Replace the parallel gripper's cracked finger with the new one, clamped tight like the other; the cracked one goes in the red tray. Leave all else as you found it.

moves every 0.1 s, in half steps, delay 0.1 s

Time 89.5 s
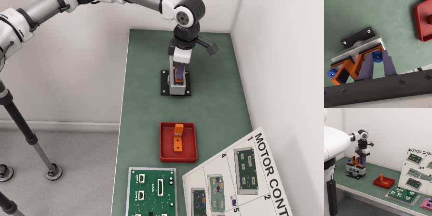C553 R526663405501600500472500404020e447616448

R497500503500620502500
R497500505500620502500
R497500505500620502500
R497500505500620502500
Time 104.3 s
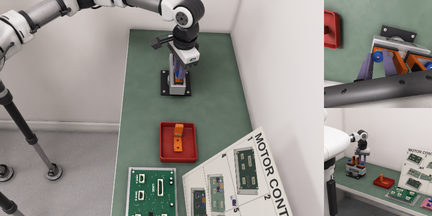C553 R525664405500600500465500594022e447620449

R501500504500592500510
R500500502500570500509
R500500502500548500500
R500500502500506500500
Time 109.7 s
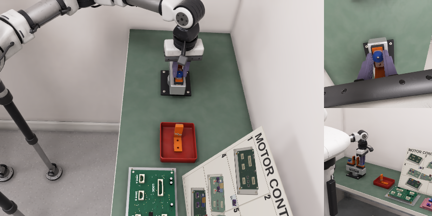C553 R526664405500600500401500489021e447619448

hold
hold
R501500504500514500500
R501500504500532500500
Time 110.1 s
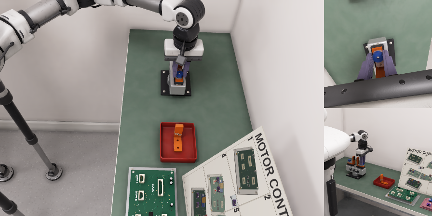C553 R526664405500600500400500495021e447619448

R500500502500542500500
R500500502500542500500
R500500502500542500500
R501500504500542500500
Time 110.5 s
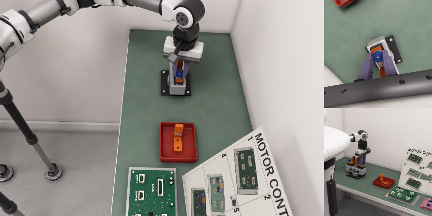C553 R526664405500600500402500519021e447619448

R501500504500542500500
R501500504500542500500
R500500502502542500500
R500500502502542500500
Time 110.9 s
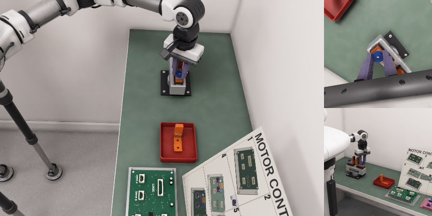C553 R526664405500600499414501551021e447619449

R500500502500544502500
R500500500500544502500
R500500500500542500500
R498500500500542500500
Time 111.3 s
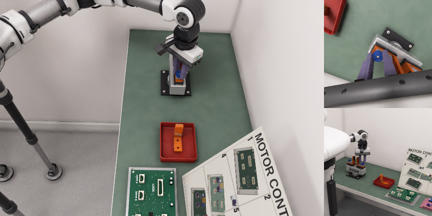C553 R526664405500600500430500571021e447619448

R498500500500542500500
R498500500500542500500
R498500500500534500500
R500500500500496500500
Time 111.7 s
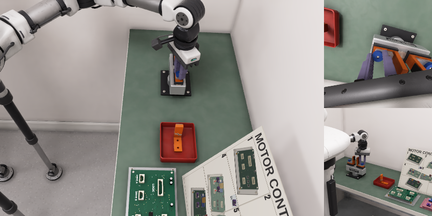C553 R526664405501600500456500590021e447620448

hold
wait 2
R500500500500498500500
R500500500500498500512
hold
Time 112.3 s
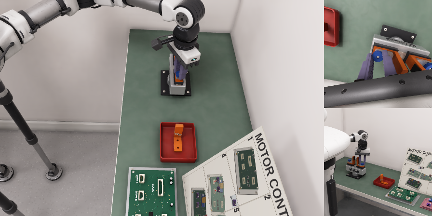C553 R526664405501600500452500588020e447619448

hold
hold
R500498500
R500484500
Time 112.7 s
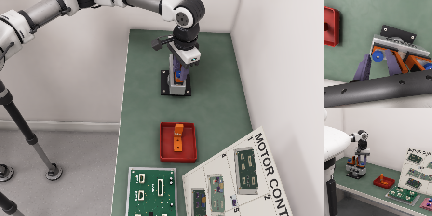C553 R526664405501600500451500587032e447619448

R500466500
R500448500e501454494
R500438500e496440493
R500440500500490492500e486448501
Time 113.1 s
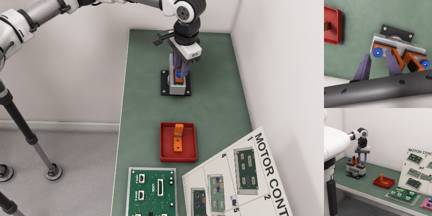C553 R526658405501600500451500587032e447615448

R500450500503478483512
R498460500502462471500
R498462500502450461523
R496466499498444453500
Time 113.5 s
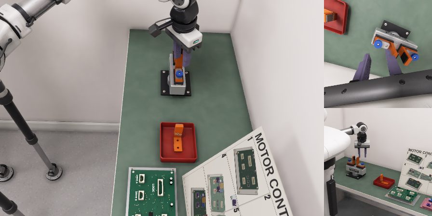C553 R526648405508600502443503582033e443607449

R493468497494444452506
R491470498488444452500
R489468498483446450500e445508530
R487468499482452453500e450514527
